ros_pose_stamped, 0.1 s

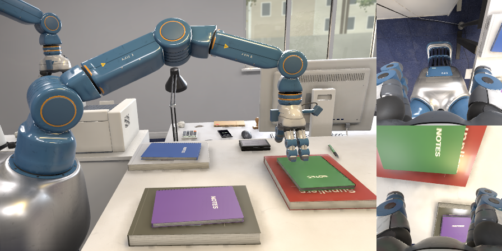R 119 -761 145, -1 -1 -100, -100 -8 1, 115, tips 0 -72 115, 15 71 117, -15 71 117. L 379 -12 296, 0 0 -100, 0 -100 0, 115, tips 0 72 116, 15 -71 117, -15 -71 117. Camera -624 -530 425, 96 5 -28, 4 -100 -5
right_pose: {position: {x: 0.1188, y: -0.7612, z: 0.1447}, orientation: {x: 0.734, y: -0.679, z: -0.002, w: 0.006}}
right_gripper: {position: 0.1146}
right_thumb: {thumb_x: 0.0000, thumb_y: -0.0723, thumb_z: 0.1154}
right_index: {index_x: 0.0151, index_y: 0.0710, index_z: 0.1174}
right_middle: {middle_x: -0.0155, middle_y: 0.0706, middle_z: 0.1175}
left_pose: {position: {x: 0.3786, y: -0.0120, z: 0.2959}, orientation: {x: -1.000, y: 0.000, z: 0.000, w: 0.000}}
left_gripper: {position: 0.1146}
left_thumb: {thumb_x: 0.0000, thumb_y: 0.0720, thumb_z: 0.1156}
left_index: {index_x: 0.0152, index_y: -0.0707, index_z: 0.1173}
left_middle: {middle_x: -0.0152, middle_y: -0.0707, middle_z: 0.1173}

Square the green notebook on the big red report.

right_pose: {position: {x: 0.1172, y: -0.7595, z: 0.1635}, orientation: {x: 0.734, y: -0.679, z: -0.004, w: 0.005}}
right_thumb: {thumb_x: 0.0000, thumb_y: -0.0719, thumb_z: 0.1158}
right_index: {index_x: 0.0151, index_y: 0.0706, index_z: 0.1177}
right_middle: {middle_x: -0.0147, middle_y: 0.0705, middle_z: 0.1175}
left_pose: {position: {x: 0.3787, y: -0.0120, z: 0.2959}, orientation: {x: -1.000, y: 0.000, z: 0.000, w: 0.000}}
